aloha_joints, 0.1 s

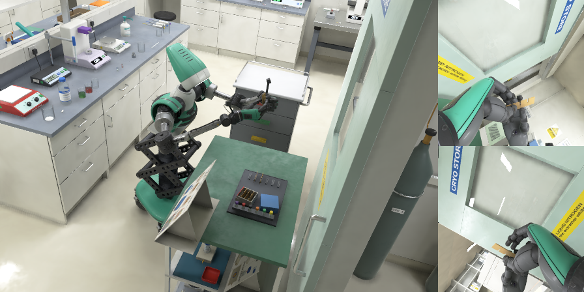R joints 103 66 -66 101 83 -6 110, 619 -182 472, 26 91 33, 95 -30 7, 20, tips 15 29 124, 24 64 125, 6 65 125, -10 40 66, -22 39 59. L joints 90 4 -41 68 99 -26 61, 624 -157 458, -23 -93 29, -97 21 -8, 0, tips 15 -41 124, 24 -54 126, 6 -53 125, -10 -43 56, -22 -42 51. Torso joints 177. Base. Camera 989 -1858 1386, -27 77 -58, 92 39 9
[1.571, 0.075, -0.720, 1.191, 1.720, -0.457, 1.065, 0.00, 0.015, -0.041, 0.124, 0.024, -0.054, 0.126, 0.006, -0.053, 0.125, -0.010, -0.043, 0.056, -0.022, -0.042, 0.051, 1.797, 1.151, -1.156, 1.765, 1.456, -0.112, 1.917, 0.21, 0.015, 0.029, 0.124, 0.024, 0.064, 0.125, 0.006, 0.065, 0.125, -0.010, 0.040, 0.066, -0.022, 0.039, 0.059, 0.177, 0.000, 0.000, 0.000]

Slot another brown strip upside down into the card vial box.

[1.571, 0.075, -0.720, 1.191, 1.720, -0.458, 1.065, 0.00, 0.015, -0.050, 0.121, 0.022, -0.049, 0.123, 0.006, -0.047, 0.122, -0.011, -0.042, 0.056, -0.022, -0.042, 0.051, 1.795, 1.151, -1.155, 1.765, 1.455, -0.114, 1.918, 0.16, 0.015, 0.032, 0.124, 0.024, 0.060, 0.125, 0.006, 0.062, 0.125, -0.010, 0.040, 0.066, -0.021, 0.039, 0.059, 0.177, 0.000, 0.000, 0.000]
